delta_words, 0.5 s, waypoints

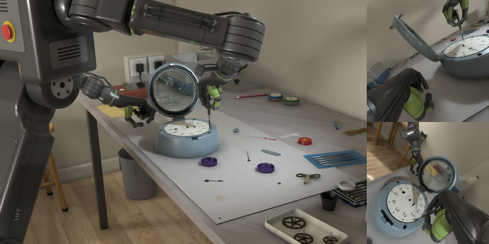R 61 430 1343, 0 99 11, -51 -9 85, 0, tips 17 35 106, 19 53 108, 7 45 63, -10 43 56, -22 41 51. L -151 528 1493, 36 93 -8, -88 31 -37, 3, tips 17 -34 107, 18 -60 107, 6 -43 74, -10 -40 66, -21 -39 59. Base. Camera 554, -1 33 94, 100 4 0

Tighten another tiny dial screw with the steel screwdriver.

R left 1 away 1 cw 32t503513493i503488491r500500500l501500501 L right 0 open 1t500500500i500500500m500500499r500500500l500500500 B500500500
